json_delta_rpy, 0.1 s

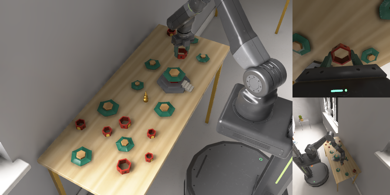R 506 -293 753, 0 0 -100, -60 -80 0, 56. Base. Camera 59 966 1852, 31 -60 -74, -89 -47 0

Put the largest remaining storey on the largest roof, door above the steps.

{"arm": {"position": {"x": -4.1, "y": 20.5, "z": 10.9}, "rotation": {"roll": -0.1, "pitch": 0.0, "yaw": -6.4}, "grip": 0.43}}
